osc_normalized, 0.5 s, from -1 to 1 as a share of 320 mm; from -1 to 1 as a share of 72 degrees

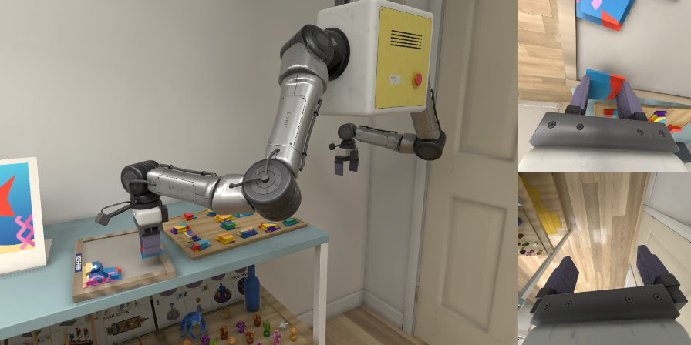R 338 -356 940, 0 0 -100, 0 -100 0, 94. L 215 603 925, 0 0 -100, 98 -21 0, 44. Base. Camera -565 893 1287, 75 -62 -23, -64 -77 -2

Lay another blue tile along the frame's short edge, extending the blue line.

[0.000, 0.000, 0.000, 0.000, 0.000, 0.000, -1.00, -0.023, 0.133, -0.037, -0.003, -0.006, -0.015, 0.16, 0.000, 0.000, 0.000]
